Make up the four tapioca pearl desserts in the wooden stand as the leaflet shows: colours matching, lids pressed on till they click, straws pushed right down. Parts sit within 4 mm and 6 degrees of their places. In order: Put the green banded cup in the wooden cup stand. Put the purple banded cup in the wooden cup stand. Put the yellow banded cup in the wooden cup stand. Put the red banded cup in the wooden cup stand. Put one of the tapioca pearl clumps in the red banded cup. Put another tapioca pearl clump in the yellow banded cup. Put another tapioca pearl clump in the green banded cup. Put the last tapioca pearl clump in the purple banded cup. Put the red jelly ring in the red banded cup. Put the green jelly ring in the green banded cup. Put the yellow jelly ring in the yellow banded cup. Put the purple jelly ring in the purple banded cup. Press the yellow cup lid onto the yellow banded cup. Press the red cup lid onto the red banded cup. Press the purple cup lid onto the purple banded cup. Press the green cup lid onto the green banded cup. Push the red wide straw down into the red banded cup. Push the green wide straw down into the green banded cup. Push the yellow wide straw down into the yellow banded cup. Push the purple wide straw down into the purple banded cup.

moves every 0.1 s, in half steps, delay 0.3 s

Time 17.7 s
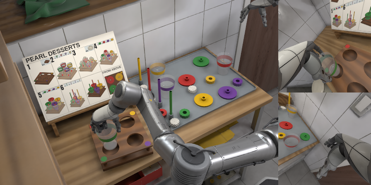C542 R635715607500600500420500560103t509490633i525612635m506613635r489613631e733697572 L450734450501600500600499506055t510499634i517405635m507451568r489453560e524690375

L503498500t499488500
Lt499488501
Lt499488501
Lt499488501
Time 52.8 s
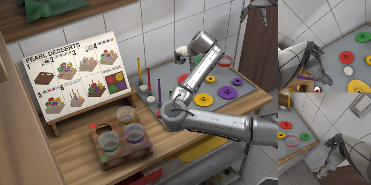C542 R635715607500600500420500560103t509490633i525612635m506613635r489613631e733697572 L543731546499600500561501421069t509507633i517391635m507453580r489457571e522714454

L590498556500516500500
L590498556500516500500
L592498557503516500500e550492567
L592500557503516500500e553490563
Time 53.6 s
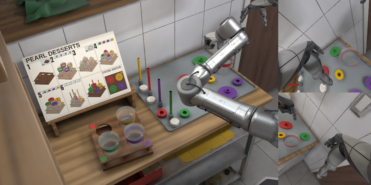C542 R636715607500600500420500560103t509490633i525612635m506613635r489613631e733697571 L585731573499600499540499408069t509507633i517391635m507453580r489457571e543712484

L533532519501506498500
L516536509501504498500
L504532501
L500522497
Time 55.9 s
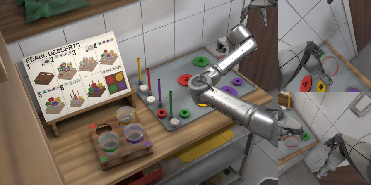C542 R636715607500600500420500560103t509490633i525612635m506613635r489613631e733697572 L597750581500600500532500405069t509507633i517391635m507453580r489457571e551722490

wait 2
Lt501495500i500505500
Lt501494500i500506500
Lt501494500i500505500
Lt501494500i500505500
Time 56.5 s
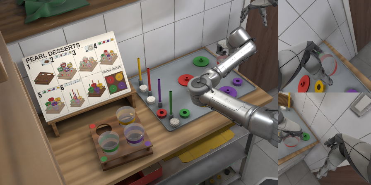C542 R636715607500600500420500560103t509490633i525612635m506613635r489613631e733697572 L597752581500600500532500405066t509506633i517393635m507453580r489457571e551723489

Lt501494500i499505500
Lt501494500i499505500
Lt500498500i500501500
Lt500494501i501505501
Lt500490501i501510501m500500497r500500497
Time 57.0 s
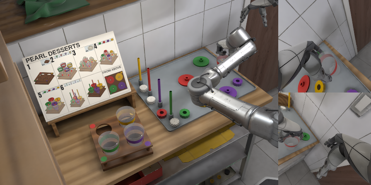C542 R636715607500600500420500560103t509490633i525612635m506613635r489613631e733697571 L597752581500600500532500405054t511497633i516401635m507453580r489457571e551723489

Lt500487501i500513501
L500492497t500487500m500500496r500500497
L500482497t500487500m500500497r500500497
L495456494t500487500m500500497r500500497
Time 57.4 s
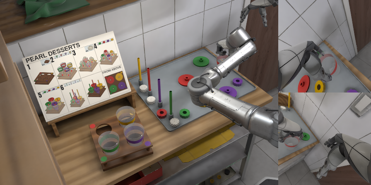C542 R636715607500600500420500560103t509490633i525612635m506613635r489613631e733697571 L597752581500600500532500405052t511496634i517402636m507453578r489457569e551723489

L487424491t500487500m500500497r500500497
L475406484500498500500t500488500m500500497r500499497
L461408476t500488500m500500497r500499497
L440418466500498500500t500488500m500500497r500499497
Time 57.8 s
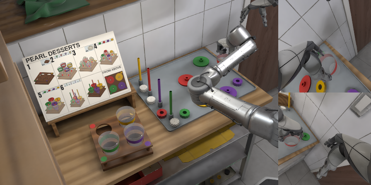C542 R636715607500600500420500560103t509490633i525612635m506613635r489613631e733697571 L596746581500600500532500405052t511496634i516402636m507453574r489457565e550719490

L426428458500496500500t500487500m500499497r500499498e455462460
L416440453500496500500t500487500i501511500
L408448450500496500500t500487500m500499498r500498499
L405456447500496500500t500487500m500499499
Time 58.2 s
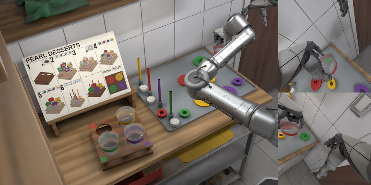C542 R636715607500600500420500560103t509490633i525612635m506613635r489613631e733697571 L585726575500600500534500406052t511496634i516403636m507453569r489455561e543709484

L406458446500494500500t499488500
L406460446t499488500
L405462443497494500500t499488500
L405466443497494500500t499488500
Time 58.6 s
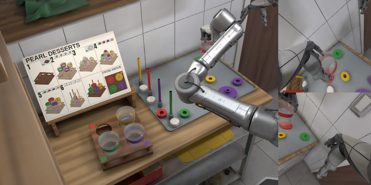C542 R636715607500600500420500560103t509490633i525612635m506613635r489613631e733697571 L567718566500600501536501407052t511495634i517402635m507452568r489453560e532706472

L404466442500494500500t499488500e467480436
L405470440500492500500t499488500
L405472437500492500500t499488500
L406474439500492500500t499488500
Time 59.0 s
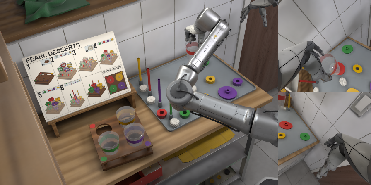C542 R636715607500600500420500560103t509490633i525612635m506613635r489613631e733697571 L545709553500600500540500408052t511495634i517403635m507451568r489453560e523702458

L405474437499490502500t499488500
L406480436499490502500t499488500
L407482434500490500500t499488500
L407484434500488500500t499488500
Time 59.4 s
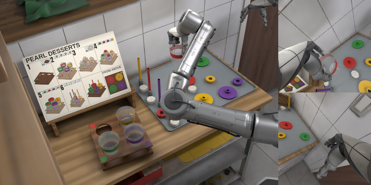C542 R635715607500600500420500560103t509490633i525612635m506613635r489613631e733697571 L527705543500600501545500411052t511495634i517403635m507451568r489453560e518700444

L408486433499486502500t499488500
L409490431499486502500t499488500
L409494431500486500500t499488500
L410496429500486500500t499488500e497492450
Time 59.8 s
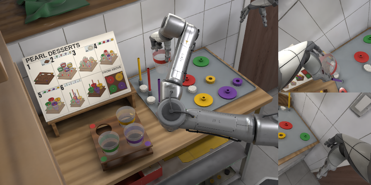C542 R635715607500600500420500560103t509490633i525612635m506613635r489613631e733697571 L506701529500600501552500415052t511495634i517403635m507451568r489453560e515699431

L412500428499486502500t499488500e498492452
L413502426499484502500t499488500e500496453
L414506427500482500500t499488500e501500458
L416512426500482500500t499488500e501502461
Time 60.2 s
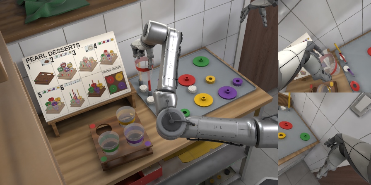C542 R635715607500600500420500560103t509490633i525612635m506613635r489613631e733697571 L484701513500600500562500421052t511495634i517403635m507451568r489453560e514697419

L416514426500482503500t499488500e500498466
L418516425500482503500t499488500
L421520425499482502500t499488500i500512501
L426530428499482502500t499488500
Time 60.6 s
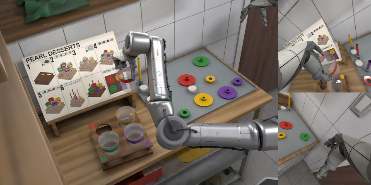C542 R635715607500600500420500560103t509490633i525612635m506613635r489613631e733697571 L468703500501600500570500429052t511495634i517403635m507451568r489453560e514697409

L435540437499482502500t499488500
L445554447500484503500t499488500
L454570454502486501500t499488500
L466584465500490500500t499488500
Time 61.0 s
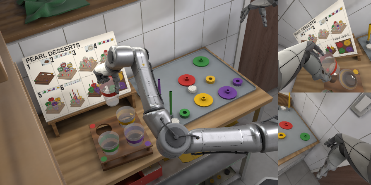C542 R635715607500600500420500560103t509490633i525612635m506613635r489613631e733697571 L451709485500600500579500438052t511495634i517402636m507451568r489453560e514698402

L479594477499492502500t499488500
L489584487499494502500t499488500
L499554494t499488500
L503524500502498501500t499488500
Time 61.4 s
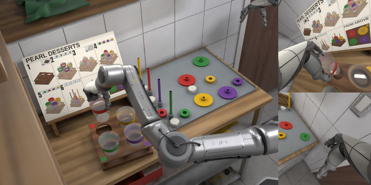C542 R635715606500600500420500560103t509490633i525612635m506613635r489613631e733697572 L441725477501600500584500446052t511495634i516403636m507451568r489453560e515704396

L504508501t499488500
L503504500t499488500
Lt499488500
Lt499488500
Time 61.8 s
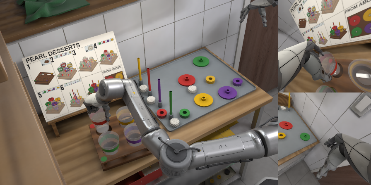C542 R635715607500600500420500560103t509490633i525612635m506613635r489613631e733697571 L440735476500600500585500448052t511496634i517403636m507451568r489453560e515707394

Lt499488500
Lt499488500
Lt499488500
Lt499488500
Lt499488500
Lt499488500
L507496500t499488500
Lt499488500
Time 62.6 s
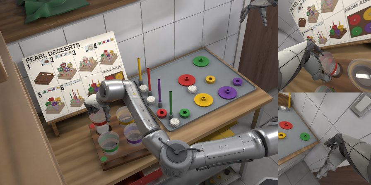C542 R635715607500600500420500560103t509490633i525612635m506613635r489613631e733697572 L440736476500600501585500448053t511496634i517403636m507451568r489453560e515707394

Lt499488500
Lt499488500
Lt499488500
L503498500t499488500
L506514499t499488500e498502499
L507532498499500502500t498488500
L507546498t498488500
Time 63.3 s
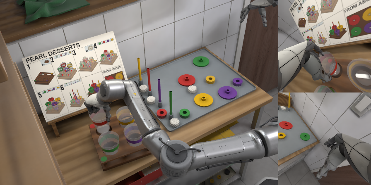C542 R635715607500600500420500560103t509490633i525612635m506613635r489613631e733697572 L440736476500600501585500448053t511496634i517403636m507451568r489453560e515707394

L504552498t498487500
L503540500t498487500
L503524500t498488500
L503510500t498488500
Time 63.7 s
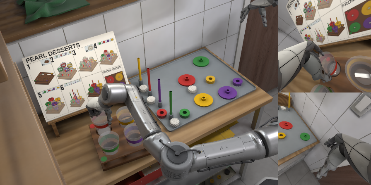C542 R635715607500600500420500560103t509490633i525612635m506613635r489613631e733697572 L441745476499600500585501448053t511496634i517403636m507451568r489453560e516710392

Lt498488500
Lt498487500
Lt498487500
Lt498489500i501510500
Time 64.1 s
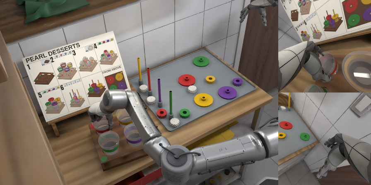C542 R635715606500600500420500560103t509490633i525612635m506613635r489613631e733697572 L441749476499600500585501448053t511496634i516403636m507451568r489453560e516711391

Lt499496500i500504500
Lt500501500i500499500
hold
Li500499500
Lt500501500
Lt500502500i500498500
Lt499506500i500494500m500501503r500501502
Lt499506500i500493500m500501506r500502506
Li500496500m500500506r500503507
Lm500500507r500502507
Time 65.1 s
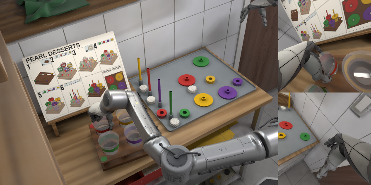C542 R635715607500600500420500560103t509490633i525612635m506613635r489613631e733697572 L441749476499600500585501448060t510500634i516398635m507452568r489453561e516711391

Lm500500506r500501505
Lm500501505
hold
Lr500500501
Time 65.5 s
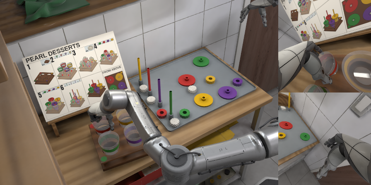C542 R635715607500600500420500560103t509490633i525612635m506613635r489613631e733697572 L441749476499600500585501448065t510504634i516394635m507452576r489457569e516711391

hold
L503486500
L503472500
L504452498
L504442498
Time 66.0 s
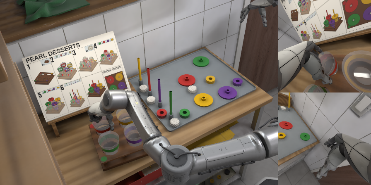C542 R635715607500600500420500560103t509490633i525612635m506613635r489613631e733697572 L441749476499600500585501448065t510504634i516394635m507453580r489457571e516711391

L503454500
L501478498
hold
hold
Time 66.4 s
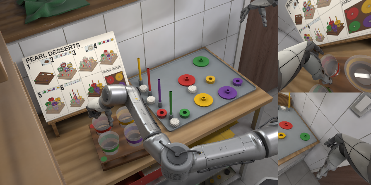C542 R635715606500600500420500560103t509490633i525612635m506613635r489613631e733697572 L441739476499600500585501448065t510504634i516394635m507453580r489457571e516707392

L517494497t500499500i500501500
L538490496500496500500t501495500i500505500
L572488493503494500500t501492500i500508500
L600488492503492500500t502490500i500510500
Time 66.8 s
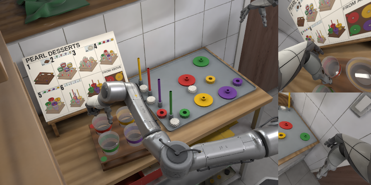C542 R635715607500600500420500560103t509490633i525612635m506613635r489613631e733697572 L441738476499600500585501448065t510504634i516394635m507453580r489457571e516707392

L614488490501490498500t502490500i500510500e524456441
L616488491502490497500t502490500i500510500
L615494495504492495500t501495500i500505500
L616498501504492495500t501496500i500504500
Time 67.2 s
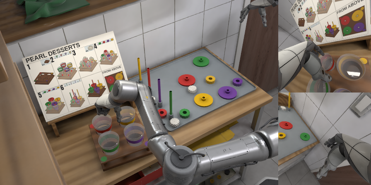C542 R635715606500600500420500560103t509490633i525612635m506613635r489613631e733697571 L457736474498600501588502452050t511494634i517404635m507453580r489457571e520700380

L612506513501490496500t500497500i500504500r500500499
L610514526501490496500t500501500i500501500r499500500
L605520540502492497500t500501500i500501500r500500501
L601526545502492497500t500496500i500505500m500500499r500500499
